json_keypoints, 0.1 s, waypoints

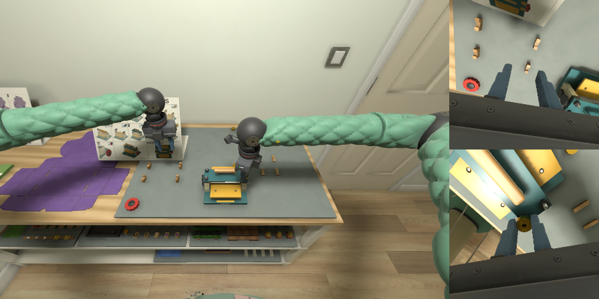R 541 -76 135, 1 0 -100, 90 -44 0, 22. L 652 241 170, 0 -1 -100, 8 -100 1, 39. Base. Camera 145 3 666, 71 0 -71, 0 -100 0
{"right": {"points": [540.3, -75.9, 255.3, 522.0, -66.2, 135.2, 559.9, -84.9, 135.4]}, "left": {"points": [652.7, 241.8, 289.8, 654.9, 211.6, 170.0, 650.0, 270.7, 169.7]}, "base": [0.0, 0.0, 0.000]}

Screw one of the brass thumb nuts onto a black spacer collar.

{"right": {"points": [538.8, -77.5, 253.4, 532.6, -63.5, 133.4, 544.4, -91.2, 133.3]}, "left": {"points": [652.7, 241.6, 289.6, 654.8, 211.3, 169.8, 650.0, 270.4, 169.5]}, "base": [0.0, -0.1, -0.001]}
